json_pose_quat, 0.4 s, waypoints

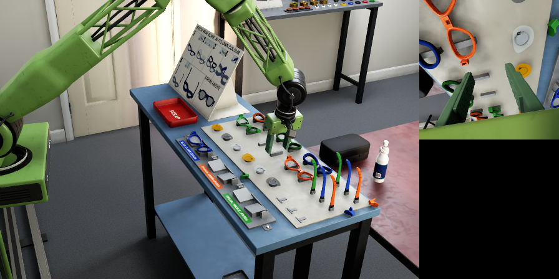R 900 -33 915, -4 20 -98, -98 -17 0, 55. Base. Camera 342 -1297 1705, 22 85 -49, 97 -25 1
{"arm": {"position": [0.900, -0.033, 0.915], "rotation": [0.064, -0.762, 0.640, 0.077], "gripper": 0.055}, "base": [0.000, 0.000, 0.000]}

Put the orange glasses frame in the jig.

{"arm": {"position": [0.939, -0.068, 0.903], "rotation": [0.065, -0.762, 0.640, 0.074]}}
